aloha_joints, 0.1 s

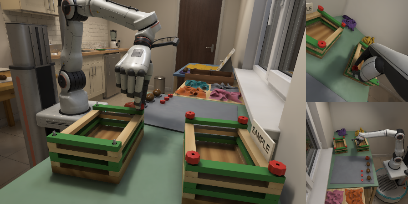R joints 21 7 98 -61 80 63, 529 -310 132, -1 0 -100, -6 -100 0, 9, tips 21 46 177, 23 90 179, 9 63 98, -14 59 88, -31 58 80. Torso joints 348. Base. Camera 689 -908 347, -18 93 -32, 98 20 4
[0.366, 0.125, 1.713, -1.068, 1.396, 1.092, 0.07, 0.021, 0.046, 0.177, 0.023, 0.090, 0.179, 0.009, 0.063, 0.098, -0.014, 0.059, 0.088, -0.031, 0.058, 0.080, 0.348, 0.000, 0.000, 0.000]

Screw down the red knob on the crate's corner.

[0.366, 0.126, 1.709, -1.067, 1.398, 1.090, 0.07, 0.021, 0.043, 0.176, 0.022, 0.092, 0.178, 0.009, 0.063, 0.097, -0.014, 0.059, 0.088, -0.030, 0.058, 0.080, 0.347, 0.000, 0.000, 0.000]
